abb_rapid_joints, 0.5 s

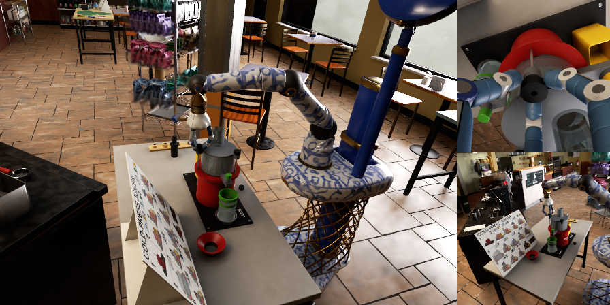R joints -17 44 -38 64 23 82 120, 611 -40 274, -6 -3 -100, -73 -68 6, 26, tips 0 -22 146, 17 10 147, -18 10 147. Torso joints 490. Base. Camera 924 1011 878, -34 -80 -50, -94 34 9
MoveAbsJ [-16.6,44.1,-38.0,64.3,23.1,82.0,120.0], vmax, fine, tool0;
g_MoveTo 25.8;
Set_thumb [0.0,-21.9,145.9];
Set_index [17.5,10.0,146.8];
Set_middle [-17.9,10.1,146.9];
Set_torso [489.6];
Set_base [0.0,0.0,0.0];

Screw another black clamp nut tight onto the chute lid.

MoveAbsJ [-9.5,41.9,-24.5,63.2,14.3,81.1,63.1], vmax, fine, tool0;
g_MoveTo 26.8;
Set_thumb [0.0,-22.9,145.9];
Set_index [18.3,10.0,146.1];
Set_middle [-16.5,10.2,145.8];
Set_base [-0.2,0.1,0.0];
